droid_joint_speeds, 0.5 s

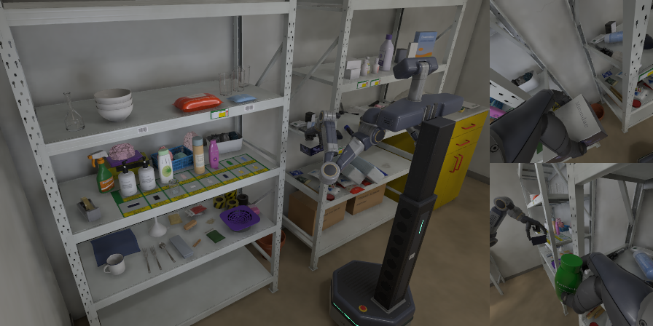R joints 73 41 -58 109 103 -91 -2, 366 -151 162, -33 64 -69, 75 62 22, 29, tips 16 26 124, 24 70 125, 6 70 125, -10 43 56, -22 42 51. L joints 86 62 -59 129 72 -94 31, 378 281 161, 0 -18 -98, -100 0 0, 76, tips 15 -2 124, 24 -94 125, 6 -93 126, -10 -42 60, -22 -40 55. Torso joints 748. Base. Camera -848 1537 942, 74 -48 -47, -54 -84 0

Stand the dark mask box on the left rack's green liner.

[0.00, 0.00, 0.00, 0.00, 0.00, 0.00, 0.00, 0.85, 0.000, 0.000, 0.000, 0.000, 0.000, 0.000, 0.000, 0.000, 0.000, 0.000, 0.000, 0.000, 0.000, 0.000, 0.000, 0.00, 0.00, 0.00, 0.00, 0.00, 0.00, 0.01, 0.36, 0.000, 0.000, 0.000, 0.000, 0.000, 0.000, 0.000, 0.000, 0.000, 0.000, 0.000, 0.000, 0.000, 0.000, 0.000, 0.000, -0.011, 0.241, -0.005]
